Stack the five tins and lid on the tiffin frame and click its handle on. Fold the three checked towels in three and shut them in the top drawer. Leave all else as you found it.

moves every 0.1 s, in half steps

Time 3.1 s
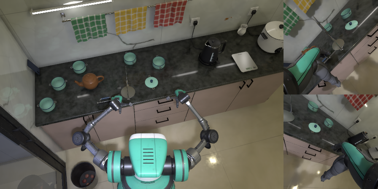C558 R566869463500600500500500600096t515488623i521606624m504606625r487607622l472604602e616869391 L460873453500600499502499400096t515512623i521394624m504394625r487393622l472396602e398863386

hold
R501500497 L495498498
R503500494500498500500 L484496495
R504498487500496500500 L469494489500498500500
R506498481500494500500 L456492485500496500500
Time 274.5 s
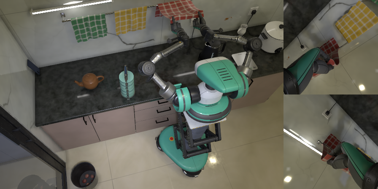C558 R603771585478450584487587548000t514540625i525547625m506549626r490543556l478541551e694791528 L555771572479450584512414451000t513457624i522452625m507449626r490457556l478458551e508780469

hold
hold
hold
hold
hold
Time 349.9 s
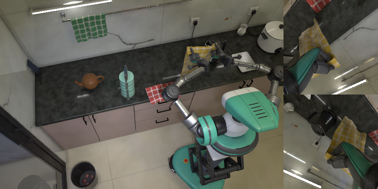C558 R639816549476479595495598521000t515542625i521552626m505550625r490543556l478542551e728806475 L592816537476478595505402479000t514460625i521450625m506452626r490457556l478458551e545797434

R509544466487500498500e517504493 L508546464487500498500
R512540453487500498500e516500492 L512538453487500498500
R512536449487500498500 L513536451487500498500
R513538451487500498500 L512538453487500498500
R511540456487500498500 L511540456489498497500
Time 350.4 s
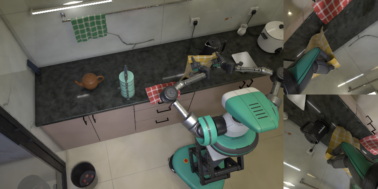C558 R642827537475490596497599510000t515542625i521552626m505550625r490543556l478542551e732807473 L595827525476490596503401490000t514460625i521450625m506453626r490457556l478458551e542799432

R512544458489500497500 L511542456489498497500e493502495
R511544456489500497500 L511544456487500498500e495500496
R511542456489502497500 L511542456487500498500
R511542456487502498500 L511542456489500497500
R511542456487500498500 L511542456489500497500
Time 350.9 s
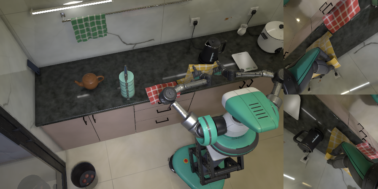C558 R645840525475501597500600499000t515542625i521552626m505550625r490543556l478542551e736810472 L598839513475500597500400500000t514460625i521450625m506453626r490457556l478458551e541800431

R511542456489500497500 L512542458487500498500
R511538460489500497500 L511538460489500497500
R509532466492500497500 L509534466492500497500
R506526472492500497500 L506526472493500499500
R504522478 L505520479493500499500
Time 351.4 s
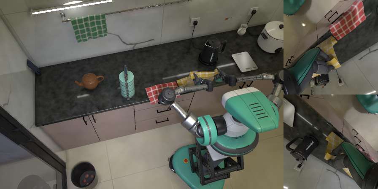C558 R648849516475509596502600491000t515542625i521552626m505550625r490543556l478542551e738812471 L600849504475509597498400508000t514460625i521450625m506453625r490457556l478458551e540803431

R503514485495500498500 L503516485
R504510491 L503510489497500499500
R503504496 L502504495
hold
hold
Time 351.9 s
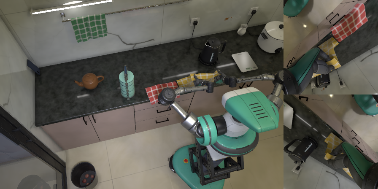C558 R648851514475511596503599490000t515542625i521552626m505550625r490543556l478542551e738813471 L601851502475510596497401510000t514460625i521450625m506453625r490457556l478458551e539803431

hold
hold
hold
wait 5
R501494497 L499494498
R500486496503500501500 L501486497503500501500
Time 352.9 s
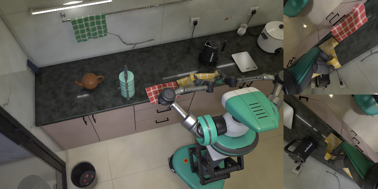C558 R648850514475511596503599490000t515542625i521552626m505550625r490543556l478542551e738813471 L600850502475510596497401510000t514460625i521450625m506453625r490457556l478458551e539803431

R502476495505502502500 L502476495
R503468492505502502500 L503468492504500503500
R502464490505500502500 L503462492505500502500
R502464490505500502500 L503462492505500502500
R503466492504500500500 L501468493505498502500
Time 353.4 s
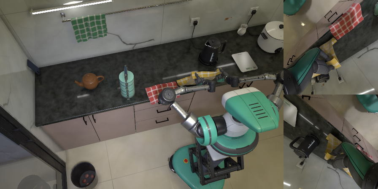C558 R649841512475505597501600495000t515542625i521552626m505550625r490543556l478542551e739811470 L601841500475506597499400506000t514460625i521450625m506453625r490457556l478458551e539800430

R502470495504500500500e502482495 L501472493e501482493
R501480497 L502480495503500501500
R501488497503500501500 L501486497
hold
L500498500
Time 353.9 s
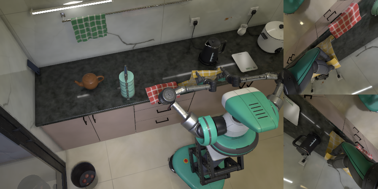C558 R649837511475503597501600497000t515542625i521552626m505550625r490543556l478542551e739808469 L601837499475504597499400504000t514460625i521450625m506453626r490457556l478458551e540797429

R500498500
hold
hold
hold
hold
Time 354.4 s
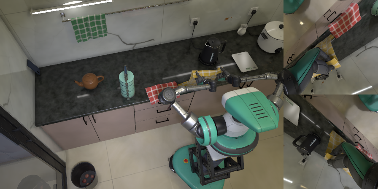C558 R649837511475503597501600497000t515542625i521552626m505550625r490543556l478542551e739808469 L601837499475504597499400504000t514460625i521450625m506453626r490457556l478458551e540798429

hold
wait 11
R498496505 L498496505502500499500
R497492511501500502500 L498492513503500501500
R494486519503500501500 L495488521504500503500
R493482526505500502500 L492484529505500502500
